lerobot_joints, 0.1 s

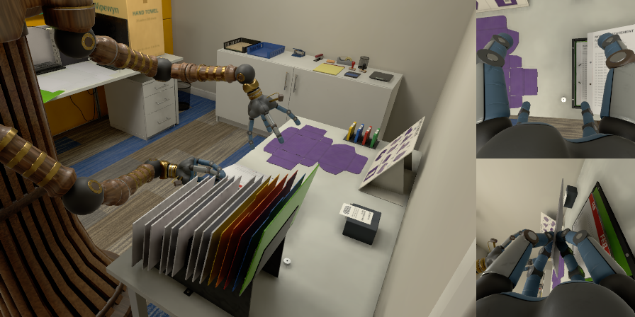R joints -21 42 -93 70 -48 -88 -40, 587 350 135, 98 20 1, -10 53 -84, 3, tips 0 -11 179, 12 1 178, 2 11 178, -10 -1 177. L joints 85 63 -83 99 58 -68 131, 722 610 237, 54 0 -84, 43 -86 28, 195, tips 0 110 179, 110 0 179, 0 -110 179, -110 0 179. Torso joints 400. Base. Camera 988 -654 896, -27 81 -53, 93 35 6
{"right_j1.pos": -20.9, "right_j2.pos": 41.5, "right_j3.pos": -92.8, "right_j4.pos": 69.9, "right_j5.pos": -47.8, "right_j6.pos": -87.8, "right_j7.pos": -40.1, "right_grip.pos": 1, "right_thumb_x.pos": 0.0, "right_thumb_y.pos": -11.0, "right_thumb_z.pos": 178.6, "right_index_x.pos": 11.9, "right_index_y.pos": 1.1, "right_index_z.pos": 178.3, "right_middle_x.pos": 2.0, "right_middle_y.pos": 11.2, "right_middle_z.pos": 177.8, "right_ring_x.pos": -10.2, "right_ring_y.pos": -1.1, "right_ring_z.pos": 177.5, "left_j1.pos": 85.0, "left_j2.pos": 63.2, "left_j3.pos": -82.6, "left_j4.pos": 98.8, "left_j5.pos": 58.4, "left_j6.pos": -68.2, "left_j7.pos": 131.3, "left_grip.pos": 100, "left_thumb_x.pos": 0.0, "left_thumb_y.pos": 109.5, "left_thumb_z.pos": 178.9, "left_index_x.pos": 109.8, "left_index_y.pos": 0.0, "left_index_z.pos": 178.8, "left_middle_x.pos": 0.0, "left_middle_y.pos": -109.8, "left_middle_z.pos": 178.8, "left_ring_x.pos": -109.8, "left_ring_y.pos": 0.0, "left_ring_z.pos": 178.8, "t1.pos": 400.2, "forward.pos": 0.0, "left.pos": 0.0, "turn_left.pos": 0.0}

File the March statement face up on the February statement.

{"right_j1.pos": -20.7, "right_j2.pos": 41.5, "right_j3.pos": -93.0, "right_j4.pos": 69.9, "right_j5.pos": -48.2, "right_j6.pos": -87.9, "right_j7.pos": -39.9, "right_grip.pos": 0, "right_thumb_x.pos": 2.0, "right_thumb_y.pos": 14.0, "right_thumb_z.pos": 160.7, "right_index_x.pos": -22.1, "right_index_y.pos": -7.8, "right_index_z.pos": 152.3, "right_middle_x.pos": -6.0, "right_middle_y.pos": -19.8, "right_middle_z.pos": 155.8, "right_ring_x.pos": 20.8, "right_ring_y.pos": 3.8, "right_ring_z.pos": 153.5, "left_j1.pos": 85.0, "left_j2.pos": 63.2, "left_j3.pos": -82.5, "left_j4.pos": 99.0, "left_j5.pos": 58.3, "left_j6.pos": -68.3, "left_j7.pos": 131.4, "left_grip.pos": 100, "left_thumb_x.pos": 0.0, "left_thumb_y.pos": 109.8, "left_thumb_z.pos": 178.8, "left_index_x.pos": 109.9, "left_index_y.pos": 0.0, "left_index_z.pos": 178.8, "left_middle_x.pos": 0.0, "left_middle_y.pos": -109.9, "left_middle_z.pos": 178.8, "left_ring_x.pos": -109.9, "left_ring_y.pos": 0.0, "left_ring_z.pos": 178.8, "t1.pos": 400.2, "forward.pos": -0.1, "left.pos": 0.0, "turn_left.pos": 0.0}
